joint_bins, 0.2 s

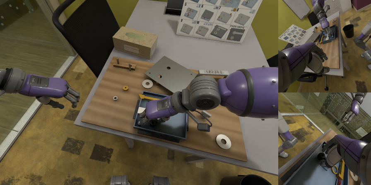R joints 101 54 -106 128 70 -34 -16, 331 -56 782, 2 4 -100, 1 100 4, 32, tips 15 24 124, 23 70 125, 6 71 125, -10 40 65. L joints 100 89 -87 126 107 -48 -49, 360 248 865, 0 0 -100, -28 96 0, 26, tips 15 -26 124, 24 -67 125, 6 -67 125, -10 -40 66. Torso joints 382. Base. Head 0 58. Camera 170 0 1246, 53 0 -85, 0 -100 0

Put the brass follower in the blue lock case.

136 136 131 137 129 124 138 84 128 128 128 128 128 128 128 128 128 128 128 128 128 128 128 129 128 128 129 67 128 128 128 128 128 128 128 128 128 128 128 128 127 128 128 128 128 128
